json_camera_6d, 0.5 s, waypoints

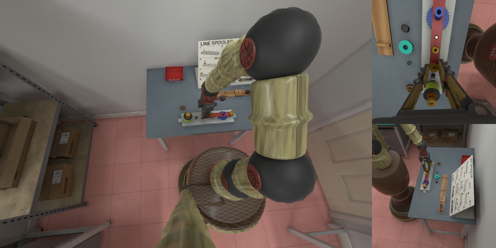R 112 -62 914, 0 36 93, 21 91 -35, 26. Camera 904, 0 -36 -93
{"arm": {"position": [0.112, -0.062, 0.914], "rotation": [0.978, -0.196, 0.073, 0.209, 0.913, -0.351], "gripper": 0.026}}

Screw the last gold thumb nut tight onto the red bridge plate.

{"arm": {"position": [0.112, -0.062, 0.914], "rotation": [0.575, 0.764, -0.292, -0.818, 0.535, -0.212], "gripper": 0.016}}
